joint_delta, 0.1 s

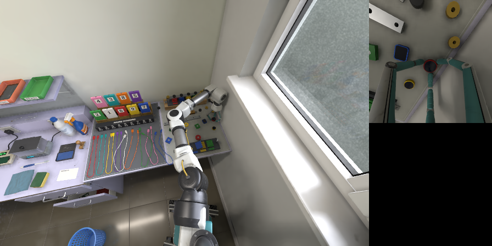R joints 73 63 106 69 -79 -89 28, -97 -803 13, -4 -2 -100, -95 -30 4, 41, tips 0 -27 200, 23 13 199, -24 13 199. Torso joints 265. Base. Head -84 56. Camera 79 -84 997, 6 -55 -83, -99 -11 0

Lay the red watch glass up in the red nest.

R500500500500500500500493t500505500i496498500m504498500 B500500500 E500500
